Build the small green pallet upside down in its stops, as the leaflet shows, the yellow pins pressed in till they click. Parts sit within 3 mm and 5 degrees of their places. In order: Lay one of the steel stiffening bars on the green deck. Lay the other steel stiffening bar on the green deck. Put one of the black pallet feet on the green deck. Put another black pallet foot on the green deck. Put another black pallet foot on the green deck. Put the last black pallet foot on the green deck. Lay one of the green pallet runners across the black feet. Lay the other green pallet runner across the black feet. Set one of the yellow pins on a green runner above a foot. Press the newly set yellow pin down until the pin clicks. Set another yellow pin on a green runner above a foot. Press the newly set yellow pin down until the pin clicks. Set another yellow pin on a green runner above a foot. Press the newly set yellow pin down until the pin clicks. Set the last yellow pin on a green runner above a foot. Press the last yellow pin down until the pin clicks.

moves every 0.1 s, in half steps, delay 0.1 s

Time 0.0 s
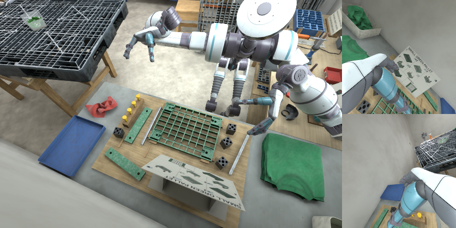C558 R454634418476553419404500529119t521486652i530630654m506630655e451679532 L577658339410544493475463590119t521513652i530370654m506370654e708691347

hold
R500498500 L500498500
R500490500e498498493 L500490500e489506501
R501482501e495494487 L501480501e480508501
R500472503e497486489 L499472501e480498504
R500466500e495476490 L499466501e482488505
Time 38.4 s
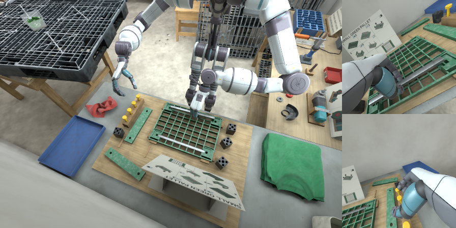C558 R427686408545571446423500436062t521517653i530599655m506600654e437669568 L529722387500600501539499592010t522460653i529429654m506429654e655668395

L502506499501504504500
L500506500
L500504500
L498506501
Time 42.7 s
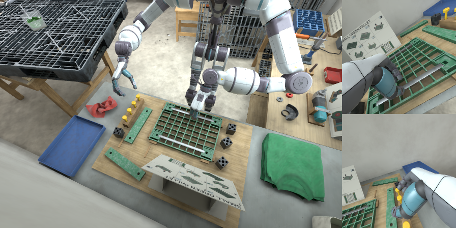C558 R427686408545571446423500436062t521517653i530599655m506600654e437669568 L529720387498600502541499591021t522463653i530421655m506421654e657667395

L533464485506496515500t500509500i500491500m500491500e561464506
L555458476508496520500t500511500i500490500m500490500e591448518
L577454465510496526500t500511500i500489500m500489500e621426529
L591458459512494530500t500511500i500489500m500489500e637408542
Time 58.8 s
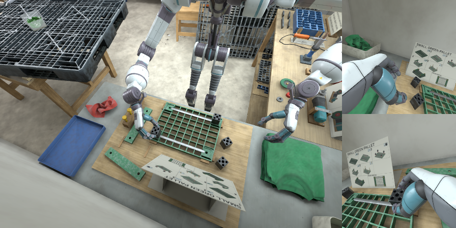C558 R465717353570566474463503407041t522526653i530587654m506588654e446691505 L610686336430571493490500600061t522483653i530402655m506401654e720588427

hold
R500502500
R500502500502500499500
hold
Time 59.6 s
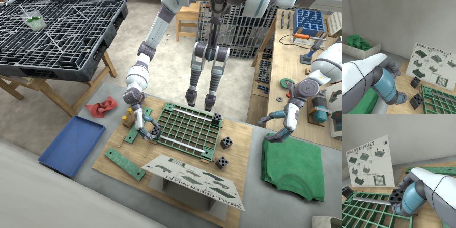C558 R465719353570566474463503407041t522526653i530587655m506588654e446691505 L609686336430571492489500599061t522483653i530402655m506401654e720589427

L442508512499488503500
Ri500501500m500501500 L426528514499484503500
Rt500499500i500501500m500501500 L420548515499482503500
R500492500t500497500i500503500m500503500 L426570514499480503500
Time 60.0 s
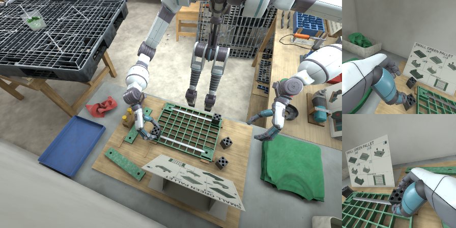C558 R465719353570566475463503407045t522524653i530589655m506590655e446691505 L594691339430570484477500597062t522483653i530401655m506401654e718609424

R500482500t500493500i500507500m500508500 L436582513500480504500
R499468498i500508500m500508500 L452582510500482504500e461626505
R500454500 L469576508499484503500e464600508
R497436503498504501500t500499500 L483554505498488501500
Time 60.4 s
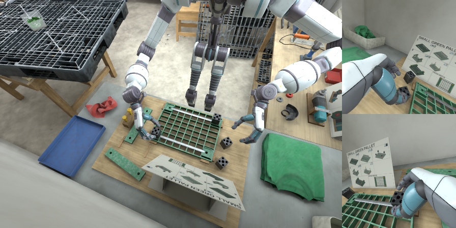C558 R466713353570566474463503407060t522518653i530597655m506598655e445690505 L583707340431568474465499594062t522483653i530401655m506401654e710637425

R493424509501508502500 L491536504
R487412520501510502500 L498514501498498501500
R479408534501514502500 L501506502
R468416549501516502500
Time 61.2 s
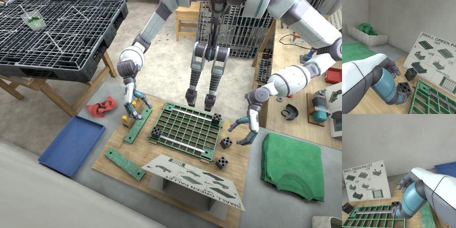C558 R452681372560569460443502418060t522518653i530598655m506598655e436683524 L582712341431567472462500593062t522483653i530401655m506401654e708642426

R439476591501516502500
R438490592501518502500
R438500592501518502500e514484600
R439512591503518501500
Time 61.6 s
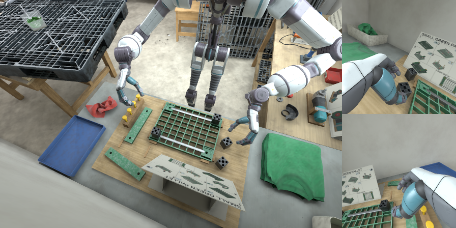C558 R441677388554570453434501425060t522518653i530598655m506598655e434679540 L582712341431567472462500593062t522483653i530401655m506401654e708642426

R443522585503518501500
R452532573501516502500
R462536556501512502500
R475530536503508501500
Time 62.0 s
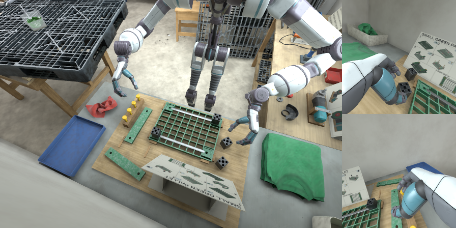C558 R429683406547571447425500434060t522518653i530598655m506598655e442677562 L582712341431567472462500593062t522483653i530401655m506401654e708642426

R488522518
R496512506500502500500
R498506501
hold
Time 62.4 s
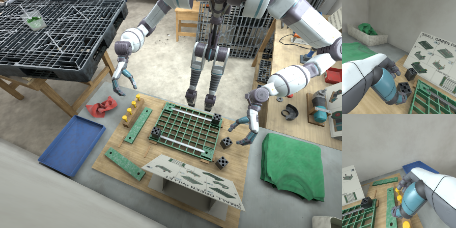C558 R427686408546571446423501436060t522518653i530598655m506598655e445678564 L582712341431567472462500593062t522483653i530401655m506401654e708642426

hold
R500500500 L497504499500498500500
L492510497
L487520494
L482526492
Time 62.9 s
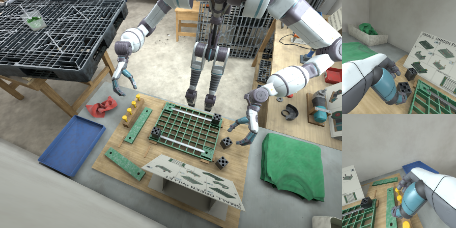C558 R427686408546571446423501436060t522518653i530598655m506598655e445678564 L581714340432567471461500592062t522483653i530401655m506401654e706645426

L477534490500498500500
L474536489
L475536491
L479530491e476528494
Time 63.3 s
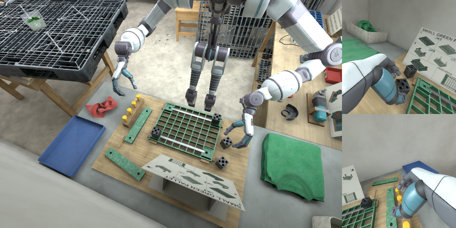C558 R427686408546571446423501436060t522518653i530598655m506598655e445678564 L577720339432567471461500592062t522483653i530401655m506401654e702652427

L487522494
L494512496
hold
hold
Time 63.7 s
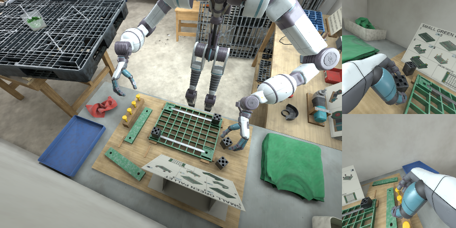C558 R427686408546571446423501436060t522518653i530598655m506598655e445678564 L573725337432567471461500592062t522483653i530401655m506401654e698657426

hold
Lt500496500i500504500m500503500
Lt500495500i500505500m500505500
Lt500495500i500505500
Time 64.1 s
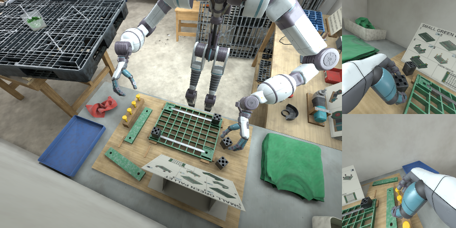C558 R427686408546571446423501436060t522518653i530598655m506598655e445678564 L573725337432567471461500592058t522481653i530403655m506402654e698657426

Lt500496500i500505500m500505500
Lt499496500i500505500m500505500
Lt499496500i500505500m500505500
Lt500496500i500506500m500504500
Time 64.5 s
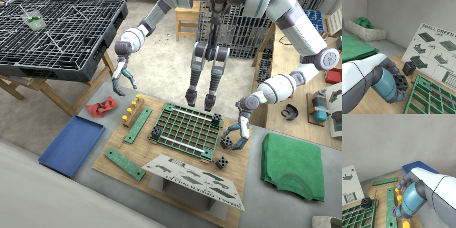C558 R427686408546571446423501436060t522518653i530598655m506598655e445678564 L573725337432567471461500592045t521475653i530410655m506409654e698657426

Lt500496500i500506500m500504500
Lt500499500i500501500m499500500
Lt501493499i500504499m500501500
Lt501485497i500508498m500503499
Lt501481496i500512497m500505498
L498496501
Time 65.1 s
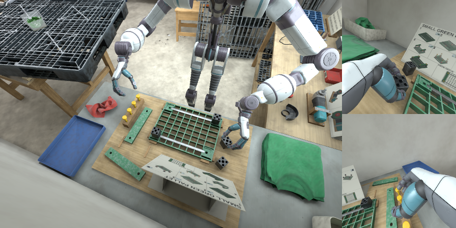C558 R427686408546571446423501436060t522518653i530598655m506598655e445678564 L573725337432567471461500592042t521474653i530412655m506411654e698657426

L498488501t502482496i500513497m500507498
L491474506500504500500
L480460514500508500500
L464452527500512500500
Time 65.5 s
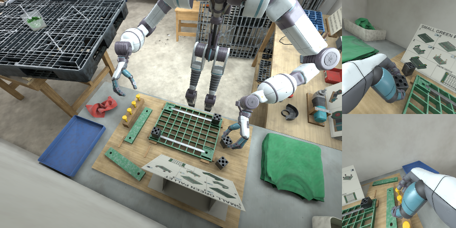C558 R427686408546571446423501436060t522518653i530598655m506598655e445678564 L572721338431567472462500593041t521473653i530413655m506412654e699655425

L445448541500518500500e499486481
L433452553500520500500e491494478
L422462559500522500500e483506479
L418472563500522500500e474520483
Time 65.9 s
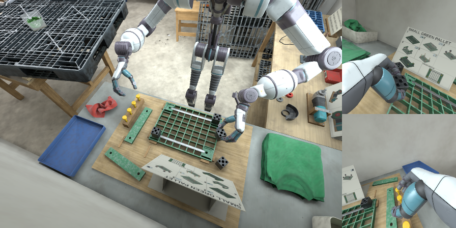C558 R427686408546571446423501436060t522518653i530598655m506598655e445678564 L560711348429567481474500597041t521473653i530413655m506412654e697654421

L416478564500524500500e467526483
L415484566503524501500e463530483
L414486565501524502500e458532480
L412490565501522502500e453532480
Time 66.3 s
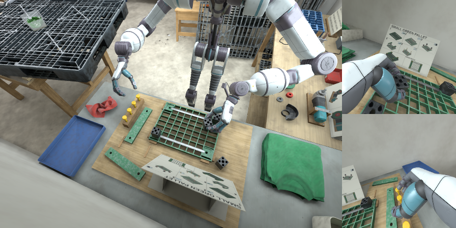C558 R427686408546571446423501436060t522518653i530598655m506598655e445678564 L541707362426567493491500600041t521473653i530413655m506412654e689661417

L412492565500522500500e449534480
L415492566500524500500e446534478
L415498566502524499500e444536479
L412498565501522502500e438536480
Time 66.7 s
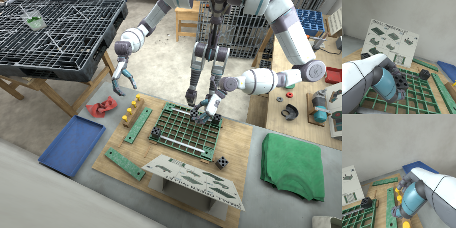C558 R427686408546571447423501436060t521518653i530598655m506598655e445678564 L523705377427568505507500600041t521473653i530413655m506412654e677669413

L412500565501522502500e434532479
L415510566500524500500e432532480
L414514565500524500500e431532482
L420518560500522500500e434528485
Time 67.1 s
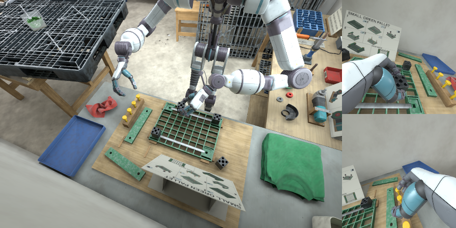C558 R427686408546571447423501436060t522518653i530598655m506598655e445678564 L504706392428567518524500597041t521473653i530413655m506412654e662676409

L432522551500518500500e442522489
L450524537500514500500e456516492
L468520523501510502500
L486512512
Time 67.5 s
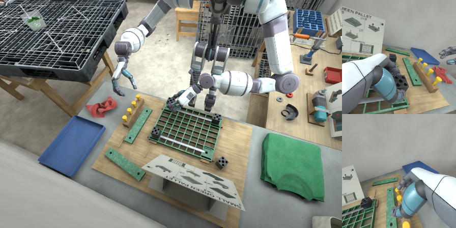C558 R427686408546571446423501436060t522518653i530598655m506598655e445678564 L491711401431567526535500594041t521473653i530413655m506412654e654680407

L495506504500502500500
hold
hold
hold
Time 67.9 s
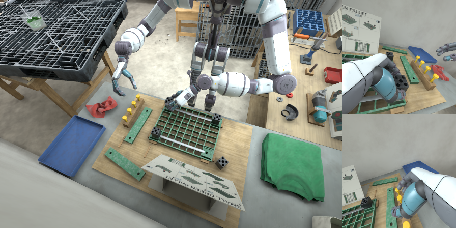C558 R427686408546571446423501436060t522518653i530598655m506598655e445678564 L489712403431567528537500593041t521473653i530413655m506412654e652681407

L500504500503498501500
L501506502
L501510502501498502500
L501510502
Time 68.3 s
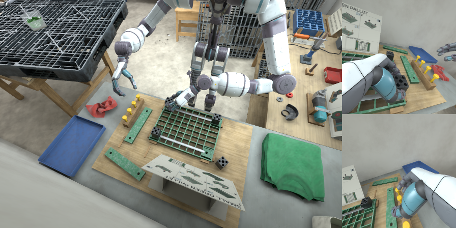C558 R427686408546571446423501436060t522518653i530598655m506598655e445678564 L489713403430566527536499593041t521473653i530413655m506412654e652682409

L501512502500498500500
L502510499
L502510499
L499510498
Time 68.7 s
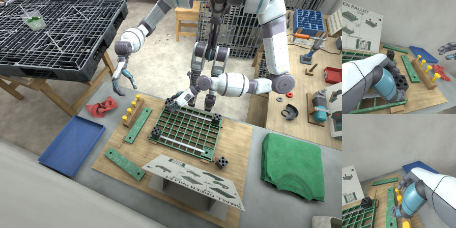C558 R427686408546571446423501436060t522518653i530598655m506598655e445678564 L489716403430566527535499594041t521473653i530413655m506412654e652683410

L499512498
L500514500
L501512502
L500510500
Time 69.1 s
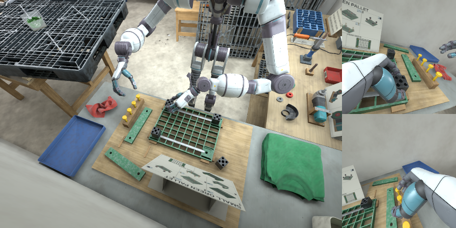C558 R427686408546571446423501436060t522518653i530598655m506598655e445678564 L489718403430566527535499594041t521473653i530413655m506412654e652684412

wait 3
Lt501491499i500507499m500503500
Lt499500500i500501500m500501500
Lt500501500i500499500m500499500
hold
Lt500500499i500499500m500499500
Li500499500m500498500
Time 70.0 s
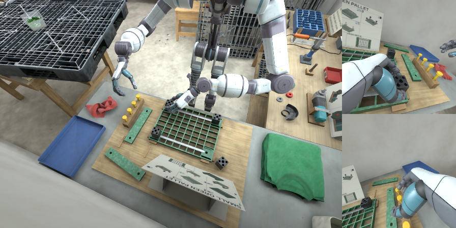C558 R427686408546571446423501436060t522518653i530598655m506598655e445678564 L489719403430566527535499594045t521476653i530411655m506410654e652684412

Lt500504500i500494500m500495500
Lt500509500i500490500m500492500
Lm500493500
Lt500504500
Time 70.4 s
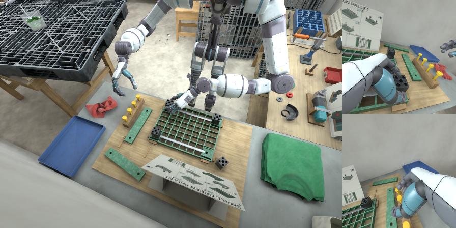C558 R427686408546571446423501436060t522518653i530598655m506598655e445678564 L489719403430566527535499594057t521482653i530404655m506404654e652684412

Lm500498500
hold
L500496500
L500490500e500492489
L500478500
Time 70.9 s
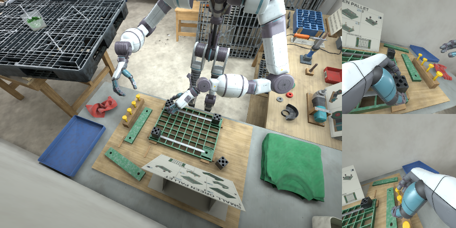C558 R427686408546571446423501436060t522518653i530598655m506598655e445678564 L489718403430566527535499594062t521484653i530401655m506401654e652683411

L502464499
L508452493500498500500
L518444480500492500500
L532446466500486500500e523480489
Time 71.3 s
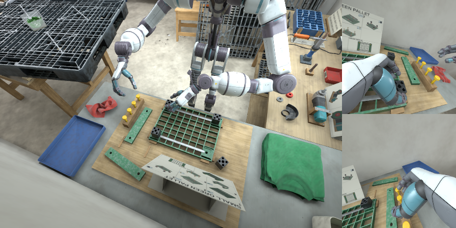C558 R427686408546571446423501436060t522518653i530598655m506598655e445678564 L490710402430566526534500594062t521484653i530401655m506401654e653682409

L549456450500482500500
L562468434500478500500
L570480427500476500500e552476507
L572486422500476500500e554472506
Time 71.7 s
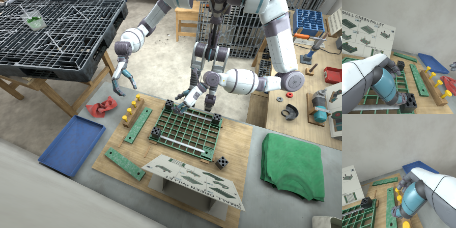C558 R427686408546571446423501436060t522518653i530598655m506598655e445678564 L503701388426566514518499598062t521484653i530401655m506401654e663676409

L573492419500474500500e551474510
L574496421500474500500e548476511
L574498421499474498500e544476513
L573498419499474498500e539478512
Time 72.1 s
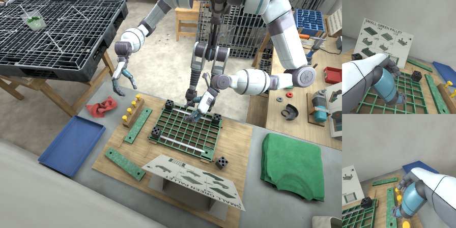C558 R427686408546571446423501436060t521518653i530598655m506598655e445678564 L519700370425567500499499600062t521484653i530401655m506401654e674670411

L573500419499474498500e537478511
L574508421500474500500e534480510
L571502420498474501500e529480508
L572506422499474498500e525482507
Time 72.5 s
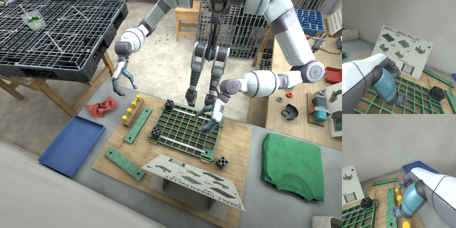C558 R427686408546571446423501436060t522518653i530598655m506598655e445678564 L533700354426567488483499599062t521484653i530401655m506401654e680666412

L572508422499474498500e522486506
L572510422499474498500e517488506
L571514420499474498500e513492506
L571514420500474500500e510492504
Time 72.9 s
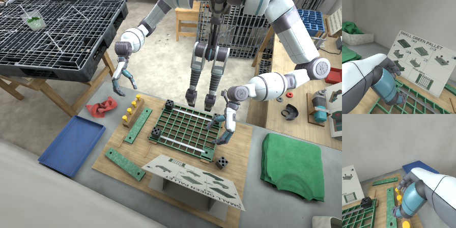C558 R427686408546571446423501436060t522518653i530598655m506598655e445678564 L549702336431567474465499594062t521484653i530401655m506401654e685662414

L571526424500474500500e506498504
L564530429499474498500e499506503
L555532437499476498500e493512503
L541530451499482498500
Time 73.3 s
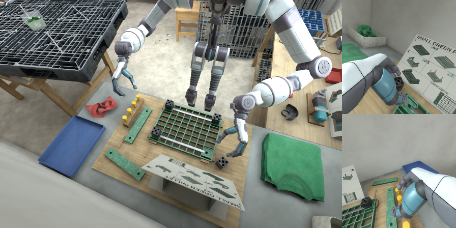C558 R427686408546571446423501436060t522518653i530598655m506598655e445678564 L564708320437567462448499586062t521484653i530401655m506401654e687661414

L527526470499488498500
L516516485500492500500
hold
hold
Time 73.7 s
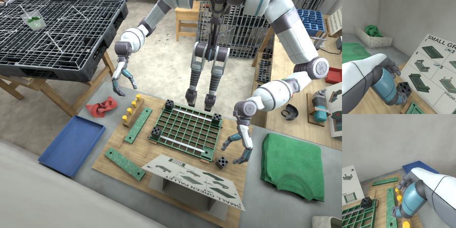C558 R427686408546571446423501436060t522518653i530598655m506598655e445678564 L569712314440568457442499581062t521484653i530401655m506401654e685664415

L498502501
hold
L497502499
L497506497
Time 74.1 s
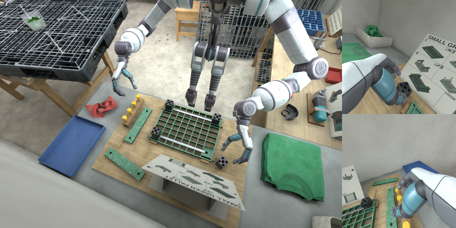C558 R427686408546571446423501436060t522518653i530598655m506598655e445678564 L569712314440568457442499581062t521484653i530401655m506401654e685664415

L491514495
L487524490
L481530486497500499500
L479536485e470522495
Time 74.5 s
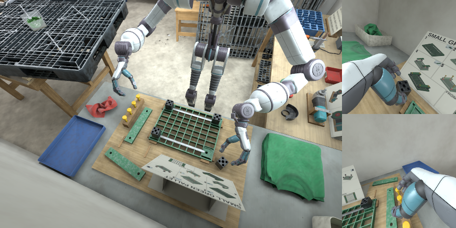C558 R427686408546571446423501436060t522518653i530598655m506598655e445678564 L567717312440568457442500581062t521484653i530401655m506401654e681668415

L477538486
L481534484
L485528489
L491516493
